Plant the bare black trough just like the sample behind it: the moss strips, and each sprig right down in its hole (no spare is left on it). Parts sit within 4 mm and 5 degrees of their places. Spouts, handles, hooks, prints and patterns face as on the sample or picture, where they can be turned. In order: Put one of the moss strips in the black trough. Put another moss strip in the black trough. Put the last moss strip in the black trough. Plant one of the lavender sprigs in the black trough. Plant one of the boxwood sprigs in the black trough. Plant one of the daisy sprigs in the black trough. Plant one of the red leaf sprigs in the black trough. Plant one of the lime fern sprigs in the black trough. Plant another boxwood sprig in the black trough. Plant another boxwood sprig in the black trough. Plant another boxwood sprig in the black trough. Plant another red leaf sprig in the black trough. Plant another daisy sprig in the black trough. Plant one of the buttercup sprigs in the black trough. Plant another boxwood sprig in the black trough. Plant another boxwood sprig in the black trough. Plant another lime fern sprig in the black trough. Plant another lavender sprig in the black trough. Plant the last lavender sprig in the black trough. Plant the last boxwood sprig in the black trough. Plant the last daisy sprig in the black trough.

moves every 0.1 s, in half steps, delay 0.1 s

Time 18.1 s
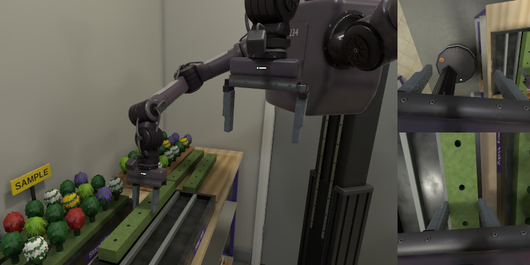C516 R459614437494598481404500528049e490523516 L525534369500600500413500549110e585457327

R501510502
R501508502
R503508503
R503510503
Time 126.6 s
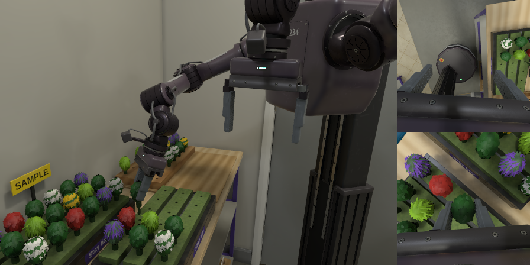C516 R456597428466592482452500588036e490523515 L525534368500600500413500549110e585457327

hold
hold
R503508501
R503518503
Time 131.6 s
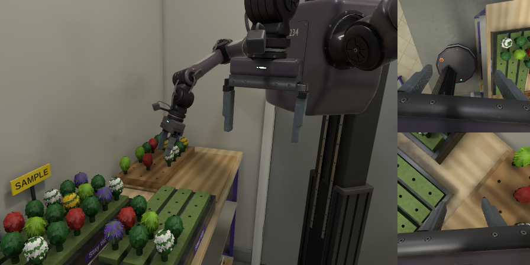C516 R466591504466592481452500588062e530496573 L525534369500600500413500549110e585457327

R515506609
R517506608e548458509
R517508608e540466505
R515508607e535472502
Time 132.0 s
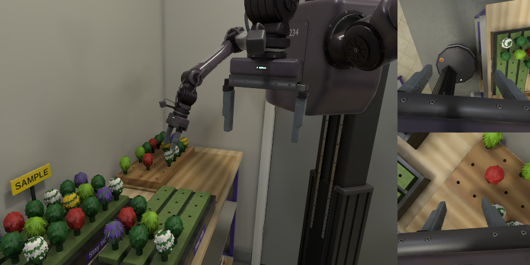C516 R469593529467592481452500588062e543484576 L525534369500600500413500549110e585457327

R517508607
R517506608
R515506609
R517508607
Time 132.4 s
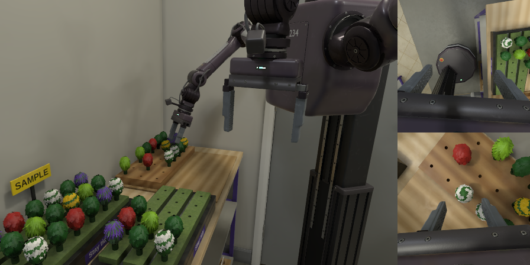C516 R472595553466592481452501588062e549478576 L525534369500600500413500549110e585457327

R516510605
R514516588
R511524562
R508520533503500501500
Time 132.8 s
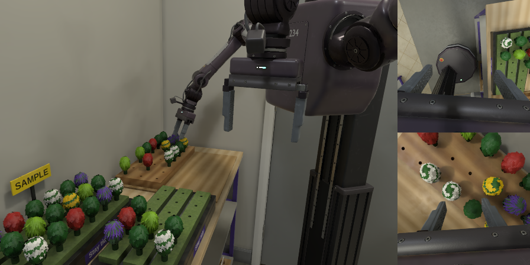C516 R475598575467592481452501588062e549477576 L525534369500600500413500549110e585457327

R504508511
hold
R503498497500500500500
hold
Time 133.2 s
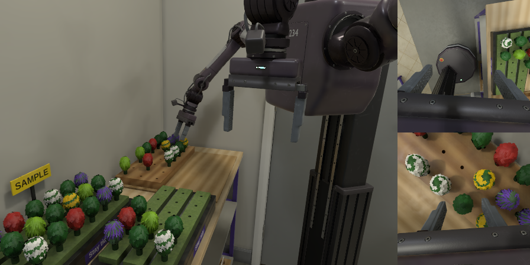C516 R476601580466592482452500588062e548479576 L525534369500600500413500549110e585457327

hold
hold
hold
R501498496
hold
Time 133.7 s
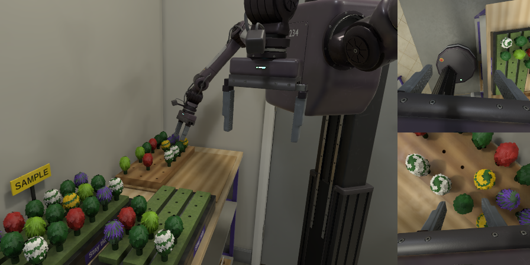C516 R476601580466592482452500588062e548479576 L525534369500600500413500549110e585457327

hold
R504500499
R504518499
R503538497
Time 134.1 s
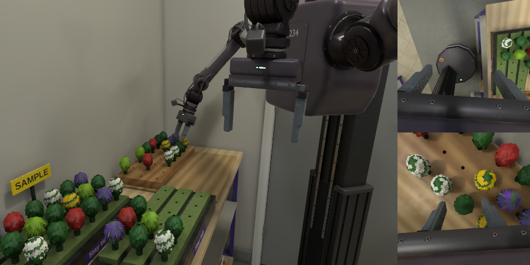C516 R476601579466592482452500588062e548479576 L525534369500600500413500549110e585457327

R501548497
R501552497
R502544499
R504534499
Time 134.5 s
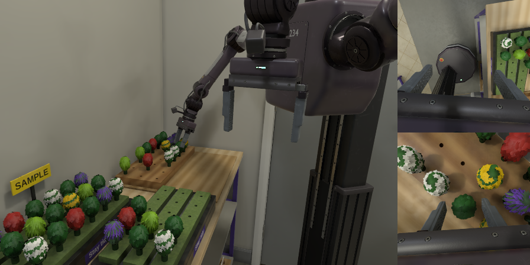C516 R476612579466592482452500588062e542485576 L525534369500600500413500549110e585457327

R504516499
hold
hold
R502498499
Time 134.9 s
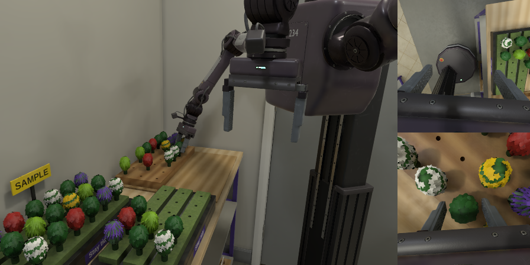C516 R476616579466592482452500588062e540488576 L525534369500600500413500549110e585457327

R502498499500500500472
hold
hold
hold
hold
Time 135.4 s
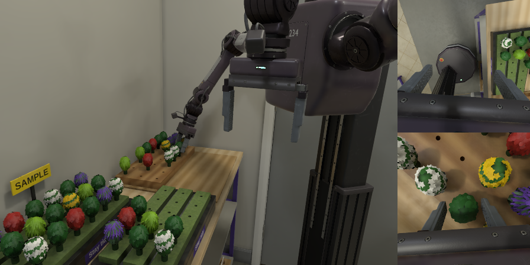C516 R476616579466592482452500588061e540488576 L525534369500600500413500549110e585457327

hold
R502494499
R502468499500500500492
R501438497
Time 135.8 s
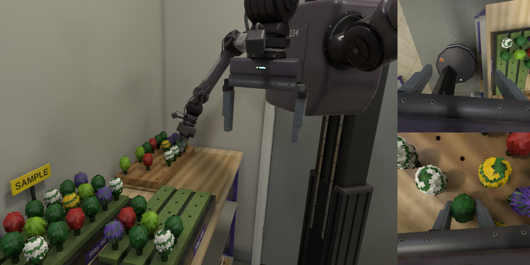C516 R476616579466592482452500588038e540488576 L525534369500600500413500549110e585457327

R501412491
R500398481
R497398463e550454497
R493406445500500500507
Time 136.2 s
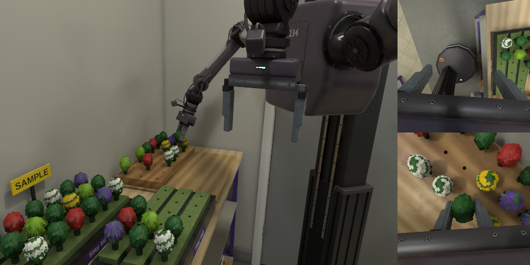C516 R476599578466592482452500588035e549477576 L525534369500600500413500549110e585457327

R488426426
R487448409
R485468399
R486482395
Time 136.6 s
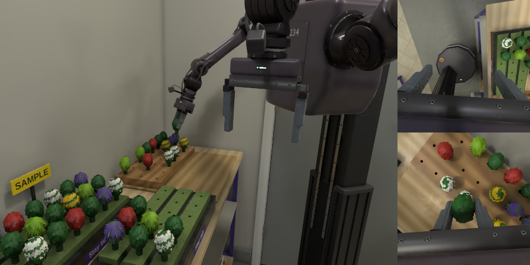C516 R473582562466592482452500588036e556471575 L525534369500600500413500549110e585457327

R485496391
R485504391
R487508392
R491510391
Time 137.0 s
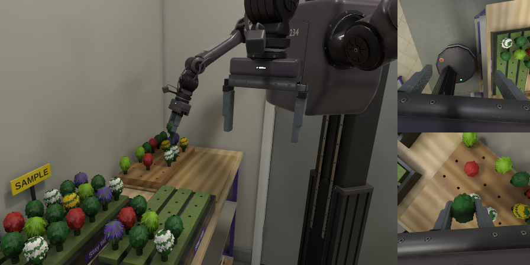C516 R470581541466592482452500588036e551476576 L525534369500600500413500549110e585457327

R493512390
R493510392
R495510391
R497510391
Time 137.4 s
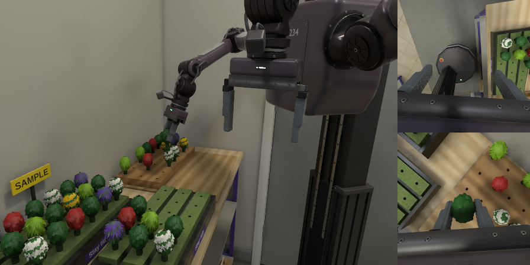C516 R467584514466592482452500588036e538487575 L525534369500600500413500549110e585457327

R500510392
R502510391
R504510390e420568443
R506510392e421562433
